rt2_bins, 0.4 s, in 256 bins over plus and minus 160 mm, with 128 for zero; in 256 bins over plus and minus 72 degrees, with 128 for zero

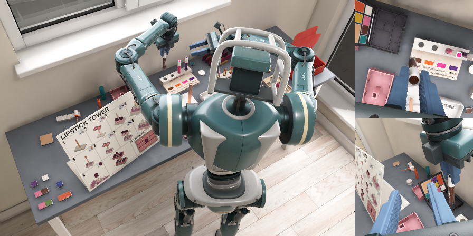R 527 101 345, -9 95 -29, 100 10 0, 38. L 604 229 261, 13 9 -99, 52 -85 -1, 16. Base. Camera -630 232 1366, 60 -4 -80, -3 -100 2

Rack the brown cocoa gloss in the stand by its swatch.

0 128 128 128 128 128 128 168 154 126 73 127 127 128 255 128 128 128
